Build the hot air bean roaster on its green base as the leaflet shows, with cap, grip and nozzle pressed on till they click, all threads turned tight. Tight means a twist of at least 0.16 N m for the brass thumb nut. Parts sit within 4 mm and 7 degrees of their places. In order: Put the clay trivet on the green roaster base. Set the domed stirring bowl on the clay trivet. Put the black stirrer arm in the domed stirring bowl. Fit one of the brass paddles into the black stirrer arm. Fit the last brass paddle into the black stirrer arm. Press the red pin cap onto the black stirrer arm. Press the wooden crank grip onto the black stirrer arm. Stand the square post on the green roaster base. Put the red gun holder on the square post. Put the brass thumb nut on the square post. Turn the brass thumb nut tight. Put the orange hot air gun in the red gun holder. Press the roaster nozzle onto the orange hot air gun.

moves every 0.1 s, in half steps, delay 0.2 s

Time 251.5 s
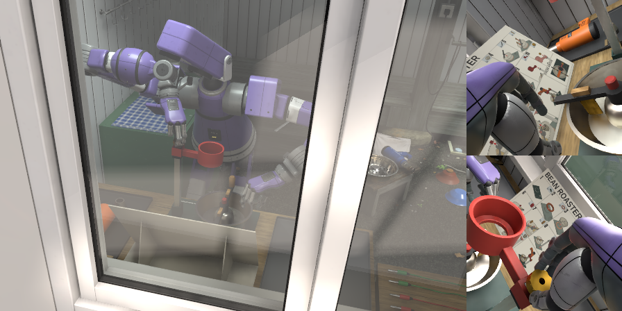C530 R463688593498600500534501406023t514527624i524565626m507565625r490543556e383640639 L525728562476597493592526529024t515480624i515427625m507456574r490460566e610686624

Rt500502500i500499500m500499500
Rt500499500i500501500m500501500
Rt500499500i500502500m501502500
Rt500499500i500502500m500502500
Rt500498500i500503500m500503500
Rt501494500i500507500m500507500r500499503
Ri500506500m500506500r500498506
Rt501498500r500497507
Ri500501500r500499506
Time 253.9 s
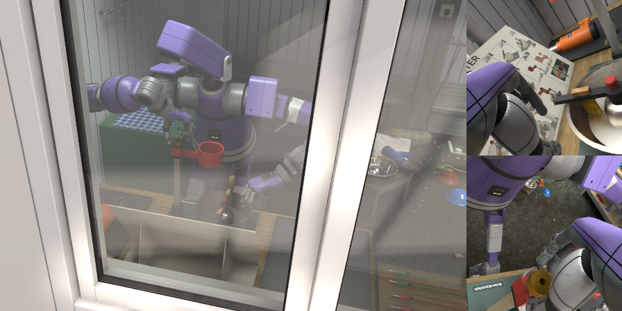C530 R463688594499600499575501566044t515517625i524577626m507576626r490540566e390665615 L525728562476597493592525529024t515480624i515427625m507456574r490460566e610686624

R503500499501396503500e572458466
R503500499501394503500e567394496
R502500501501394503500e572358521
R499498502501404503500t500503500i500498500m500498500e570374531
R499498502502426501500t500507499i500495499m500496499r500500499e556416527
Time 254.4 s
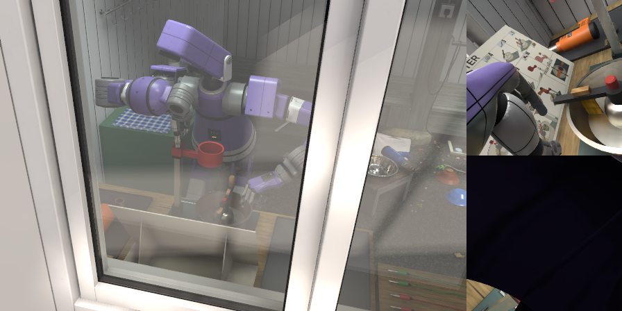C530 R464689593499600500478500597044t515517625i524577626m507576626r490540566e412646607 L525729562476597493592525529024t515480624i515427625m507456574r490460566e610686624

R500500500502448501500t500502500i500498500m500499500r500499500e536452518
R500500500500476500500r500500501
Ri500501500m500501500r500500501
hold
Rt500504500i500494500m500495500
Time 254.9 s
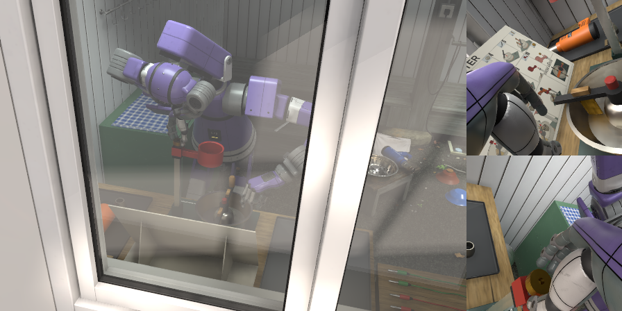C530 R464688594498600501441498581039t515520624i524574626m507575625r490540566e421634611 L525728562475597493592526529024t515480624i515427625m507456574r490460566e610686624

Rt500505500
Rt500505500i500494500m500495500
Rt500505500i500494500m500495500
Rt500504500i500494500m500495500
Rt500499500i500499500m500495500
Rt500499500m500494500
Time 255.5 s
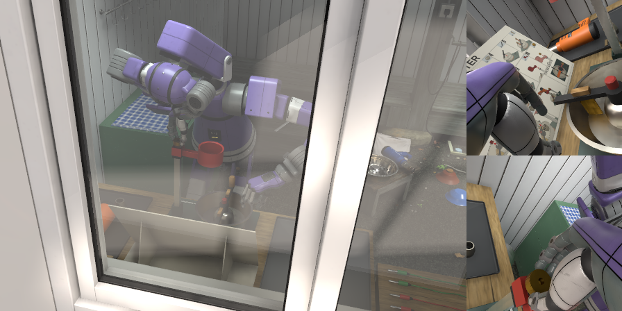C530 R464688594498600500442499581027t515525625i524567626m507568625r490540566e420634611 L525728562476597493592526529024t515480624i515427625m507456574r490460566e610686624

Rt500505499i499495499m500498499r500500499
Rt501514497i499491498m499497498r500500497
Rt501518495i499490497m499495497
R501500498500504500500t501517496r500500497
R501500498500516500500i498490497r500500497
R500500500498538499500i498489497r500500497e490494508
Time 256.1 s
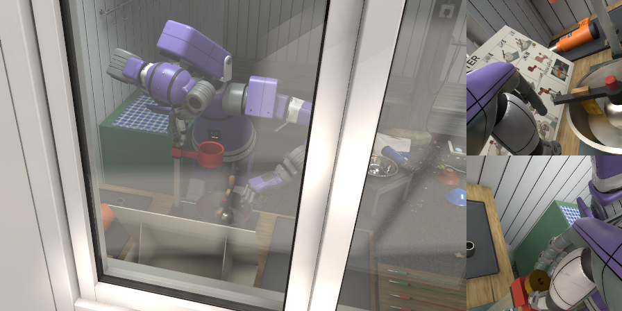C530 R464688594498600500442499581024t515526624i524566626m506564625r490540564e420634611 L525728562476597493592526529024t515480624i515427625m507456574r490460566e610686624

R498500499497570501500r500500497e470504509
R498500499497594501500e447526504
R498500499498602499500t504514496r500501497e426546504
R498500499498604499500t505517495i498489497m500494498e416554512
R497500501498604499500t505519495i498488497r500501498e414554523
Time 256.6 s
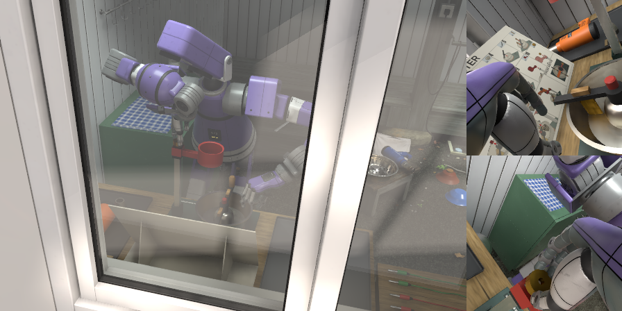C530 R464688593498600499496500600022t513527624i524565626m506564625r490540560e410639612 L525728562475597493592526529024t515480624i515427625m507456574r490460566e610686624

R497500501498606499500t505521494i498487496m500493497r500501498e412556533
R497500501498606499500e417542547
R497500501498606499500t505520494r500501499e426524559
R499500502497604501500r500501499
R499500502497606501500
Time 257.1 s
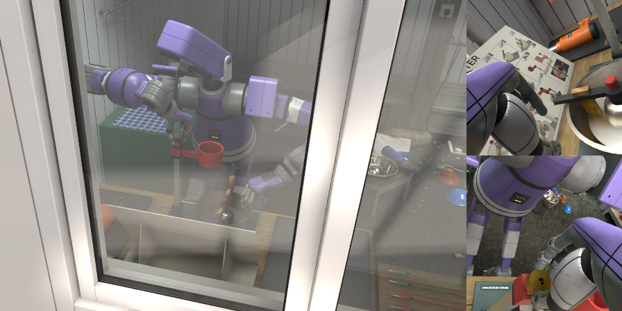C530 R463688593498600500574502567022t513527624i525565626m506564624r490542556e393649619 L525729562475597493592526529024t515480624i515427625m507456574r490460566e610686624

R499500502496604500500e453498569
R499500502496606500500e461502560
R500500500496606500500
R502500501496604500500t506521494i497487496m500493498
R502500504497598501500
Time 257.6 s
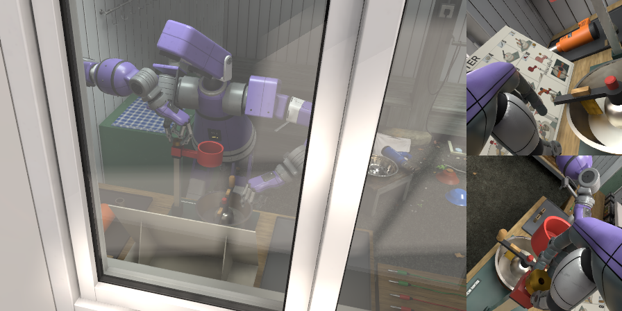C530 R463689593497600501597503477022t513527624i525565626m506564624r490543555e379650636 L525728562475597493592526529024t515480624i515427625m507456574r490460566e610686624

R501500503497594501500e518464505
R500500500496576502500e520484480
R499500497496556502500e520492470
R501500498497530501500
R501500498499510502500
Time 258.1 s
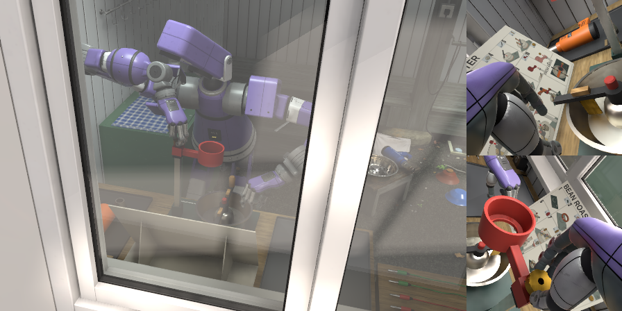C530 R463689594498600501542501409022t514527624i524565626m506563625r490543555e382641640 L525729562476597493592526529024t515480624i515427625m507456574r490460566e610686624

R500500500t506518495i498488497m500495499
Rt505516496i498489497m500496499
Rt504511497i499492498m500498499
Rt500503499i500498499m500499499
Rt499500500i500501500m500501500
